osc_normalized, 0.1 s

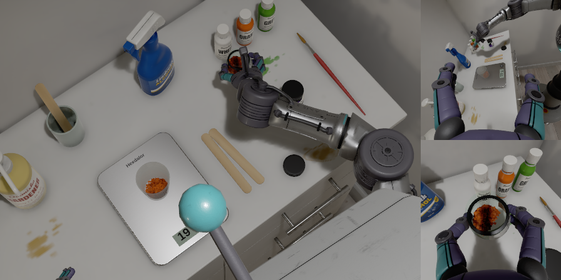R 542 -282 98, 71 -34 -61, -37 -92 9, 42, tips 0 -29 96, 8 23 97, -8 25 97. L 292 170 318, 23 -89 -39, -90 -4 -43, 83, tips 0 50 96, 8 -49 97, -8 -49 97. Camera 99 83 1211, 30 -19 -94, -60 -80 -2

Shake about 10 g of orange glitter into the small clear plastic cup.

[0.008, -0.016, -0.090, 0.027, -0.008, -0.057, 0.35, 0.000, 0.000, 0.000, 0.000, 0.000, 0.000, 0.000, 0.000, 0.000, 0.000, 0.000, 0.000, 0.000, 0.000, 0.000, -1.00, 0.000, 0.000, 0.000, 0.000, 0.000, 0.000, 0.000, 0.000, 0.000]
